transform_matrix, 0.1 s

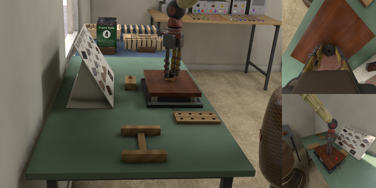R 612 -145 105, 0 0 -100, 46 89 0, 44. Base. Camera 381 1252 577, 23 -89 -38, -96 -27 4
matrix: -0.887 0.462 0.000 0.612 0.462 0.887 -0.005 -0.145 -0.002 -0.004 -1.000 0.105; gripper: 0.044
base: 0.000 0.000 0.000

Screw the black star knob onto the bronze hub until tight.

matrix: -0.887 0.462 0.000 0.612 0.462 0.887 -0.005 -0.144 -0.002 -0.005 -1.000 0.103; gripper: 0.037
